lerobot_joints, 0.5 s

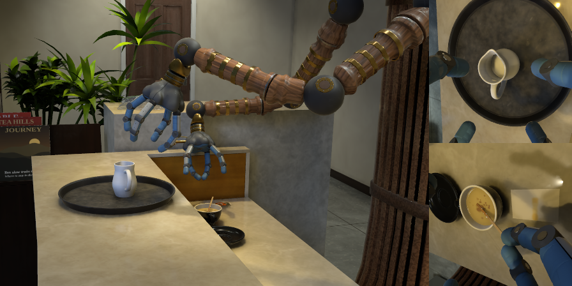R joints 84 36 -80 78 65 -88 130, 568 -448 159, 4 50 -87, -76 -55 -35, 104, tips 0 -108 178, 15 0 179, 0 15 179, -103 0 179. L joints 10 51 -52 77 29 -85 91, 878 -23 411, 42 -13 -90, -62 -76 -19, 107, tips 0 63 179, 64 0 179, 0 -63 179, -64 0 179. Torso joints 699. Camera 1177 1543 721, -31 -93 -20, -95 31 2
{"right_j1.pos": 83.7, "right_j2.pos": 35.8, "right_j3.pos": -80.1, "right_j4.pos": 78.3, "right_j5.pos": 65.2, "right_j6.pos": -88.5, "right_j7.pos": 129.7, "right_grip.pos": 53, "right_thumb_x.pos": 0.0, "right_thumb_y.pos": -108.3, "right_thumb_z.pos": 178.2, "right_index_x.pos": 14.9, "right_index_y.pos": 0.0, "right_index_z.pos": 178.8, "right_middle_x.pos": 0.0, "right_middle_y.pos": 14.9, "right_middle_z.pos": 178.8, "right_ring_x.pos": -102.7, "right_ring_y.pos": 0.1, "right_ring_z.pos": 178.8, "left_j1.pos": 10.3, "left_j2.pos": 51.1, "left_j3.pos": -52.1, "left_j4.pos": 76.6, "left_j5.pos": 28.6, "left_j6.pos": -84.9, "left_j7.pos": 91.0, "left_grip.pos": 55, "left_thumb_x.pos": 0.0, "left_thumb_y.pos": 63.5, "left_thumb_z.pos": 179.0, "left_index_x.pos": 63.7, "left_index_y.pos": -0.2, "left_index_z.pos": 179.0, "left_middle_x.pos": 0.0, "left_middle_y.pos": -63.2, "left_middle_z.pos": 178.8, "left_ring_x.pos": -63.8, "left_ring_y.pos": 0.0, "left_ring_z.pos": 178.8, "t1.pos": 699.1}

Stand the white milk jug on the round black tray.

{"done": true}
